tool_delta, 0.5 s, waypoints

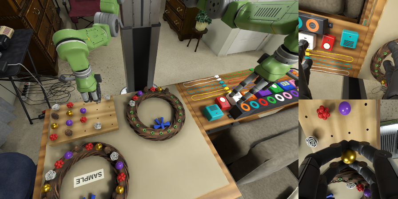R -211 489 350, 0 100 -1, -15 1 99, 0, tips 19 -6 147, 18 7 147, -18 7 146, -18 -7 146. L 406 369 325, 0 100 0, -88 1 -48, 126, tips 18 74 147, 18 -74 147, -18 -74 147, -18 74 147. Base. Camera 627, 5 81 59, 100 -6 0

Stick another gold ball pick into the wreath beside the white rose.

R344466497499500500500t500504498i500493497m500495498r500505498 L501499500 B500500500
